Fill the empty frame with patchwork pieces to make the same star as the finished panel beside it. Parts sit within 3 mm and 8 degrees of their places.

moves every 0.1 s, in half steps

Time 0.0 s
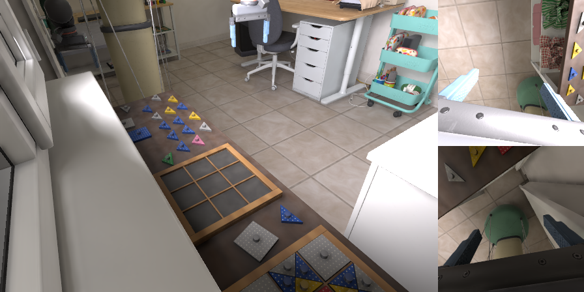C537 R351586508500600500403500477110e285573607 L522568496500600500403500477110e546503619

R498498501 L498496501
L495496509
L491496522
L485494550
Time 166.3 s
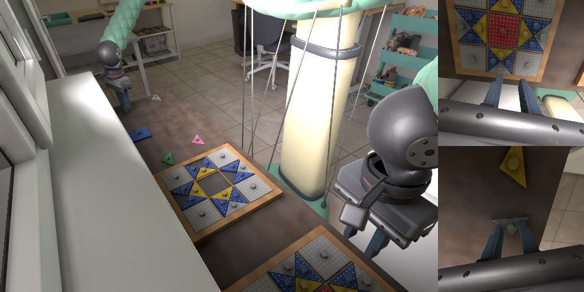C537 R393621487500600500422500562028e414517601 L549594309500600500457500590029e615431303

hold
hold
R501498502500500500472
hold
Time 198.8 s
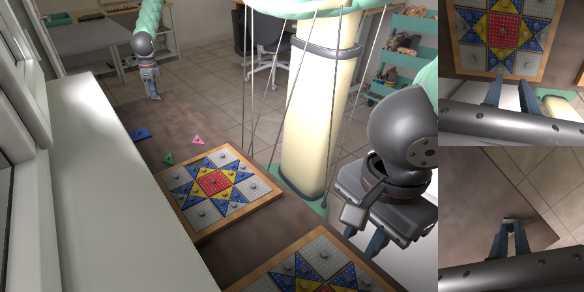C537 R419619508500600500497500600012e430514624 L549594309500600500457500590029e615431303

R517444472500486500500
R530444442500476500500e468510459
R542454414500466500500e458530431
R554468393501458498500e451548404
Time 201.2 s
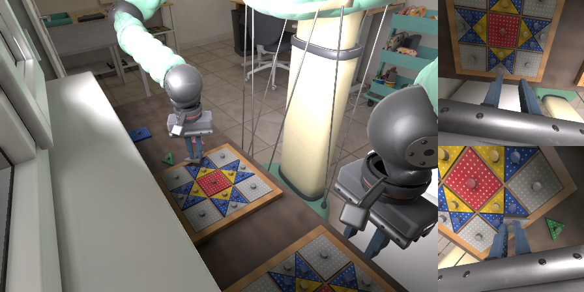C537 R475613390500600500400500495012e414539500 L549594309500600500457500590029e615431303

hold
hold
hold
R501506502
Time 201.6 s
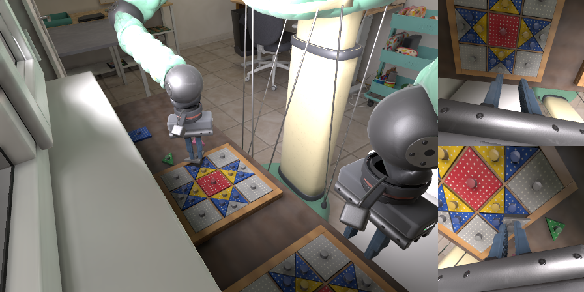C537 R475613391500600500400500495012e414539500 L549594309500600500457500590029e615431303

R501516502
R501520502
R499518502
R499514502
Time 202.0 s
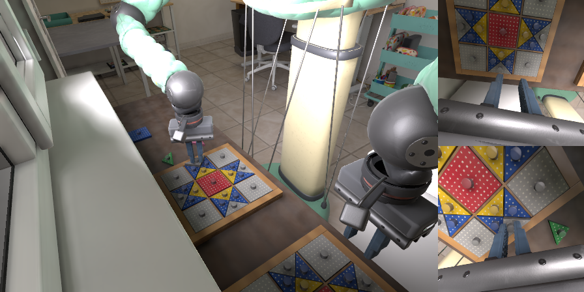C537 R475617391500600500400500495012e416541500 L549594309500600500457500590029e615431303

R502508501
R502502501
hold
hold
R499498502500498500510
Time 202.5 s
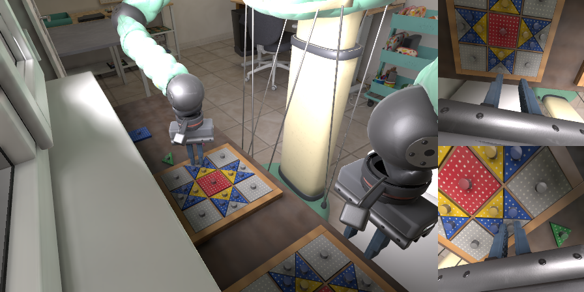C537 R475618390500600500400500495012e416542500 L549594309500600500457500590029e615431303

R499498502500498500507
hold
hold
R501496502
hold
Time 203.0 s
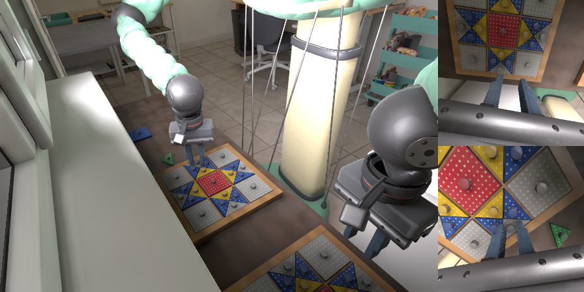C537 R475619390500600500400500494019e416542500 L549594309500600500457500590029e615431303

R501488502
R501478502
R503458503e491482487
R512434503e486474483
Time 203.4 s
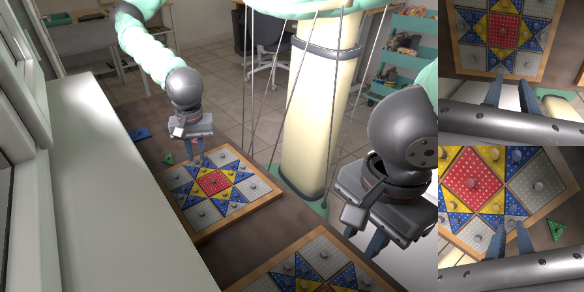C537 R475613390500600500400500494019e415540500 L549594309500600500457500590029e615431303

R522406504500502500509e485470479
R538384507e487468473
R548374508500502500500e492466464
R553380510500502500500
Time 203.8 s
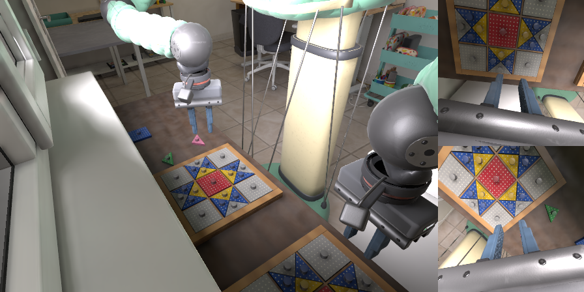C537 R483589391500600500400500496028e411533496 L549594309500600500457500590029e614431303

R554386508500502500540
R552396509500502500540
R544410507500502500540
R529438507502502501540
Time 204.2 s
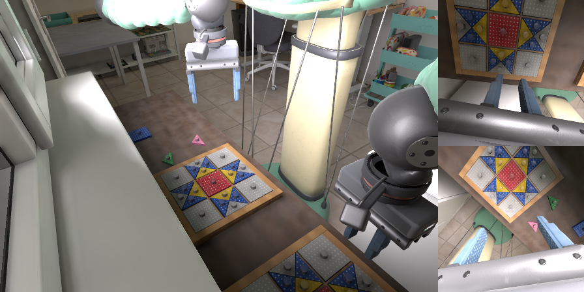C537 R493569392500600499400500497099e411528489 L549594309500600500457500590029e615431303

R517466505502500501521
hold
hold
hold
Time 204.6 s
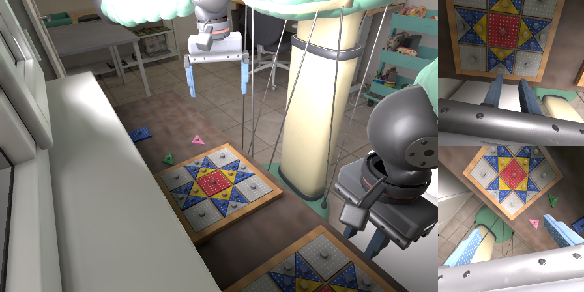C537 R494567392500600500400500497110e412527486 L549594309500600500457500590029e614431303

hold
hold
hold
hold
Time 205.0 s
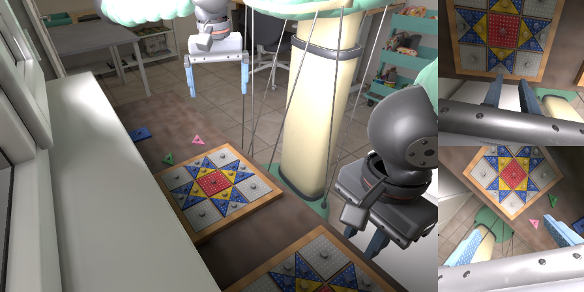C537 R494567392500600500400500497110e412527486 L549594309500600500457500590029e615431303

R501496502
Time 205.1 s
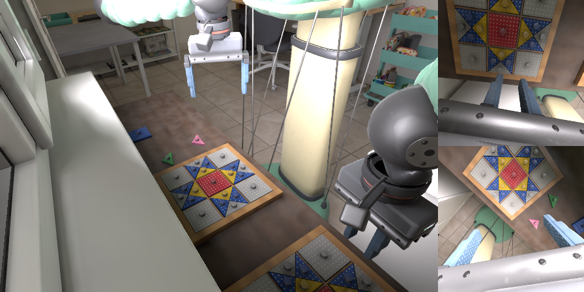C537 R494567392500600500400500497110e412527486 L549594309500600500457500590029e615431303

done
